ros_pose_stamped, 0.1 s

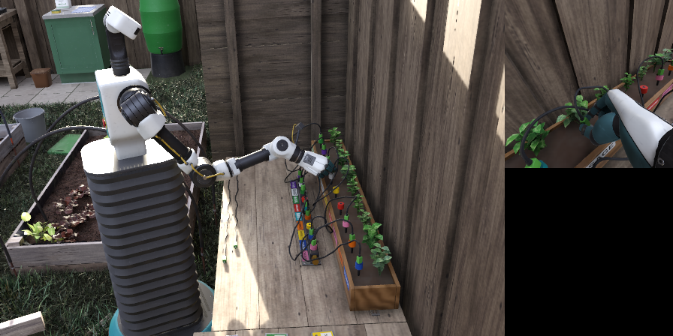R 674 -334 143, 73 16 -66, 30 -95 10, 1, tips 18 36 124, 16 58 125, 7 45 62, -10 43 56, -22 42 51. Base. Camera -161 -1841 1066, 29 84 -47, 93 -35 -6
pose: {position: {x: 0.6735, y: -0.3343, z: 0.1433}, orientation: {x: -0.898, y: -0.160, z: -0.409, w: 0.019}}
gripper: {position: 0.0007}
thumb: {thumb_x: 0.0183, thumb_y: 0.0358, thumb_z: 0.1241}
index: {index_x: 0.0158, index_y: 0.0579, index_z: 0.1254}
middle: {middle_x: 0.0068, middle_y: 0.0450, middle_z: 0.0622}
ring: {ring_x: -0.0098, ring_y: 0.0428, ring_z: 0.0557}
little: {little_x: -0.0219, little_y: 0.0421, little_z: 0.0509}
base: {forward: 0.0000, left: 0.0000, turn_left: 0.000}

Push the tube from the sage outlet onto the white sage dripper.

pose: {position: {x: 0.6696, y: -0.3342, z: 0.1320}, orientation: {x: -0.878, y: -0.135, z: -0.459, w: -0.006}}
gripper: {position: 0.0000}
thumb: {thumb_x: 0.0183, thumb_y: 0.0588, thumb_z: 0.1141}
index: {index_x: 0.0207, index_y: 0.0339, index_z: 0.1144}
middle: {middle_x: 0.0068, middle_y: 0.0451, middle_z: 0.0623}
ring: {ring_x: -0.0099, ring_y: 0.0424, ring_z: 0.0562}
little: {little_x: -0.0215, little_y: 0.0421, little_z: 0.0511}
base: {forward: 0.0000, left: 0.0001, turn_left: 0.000}
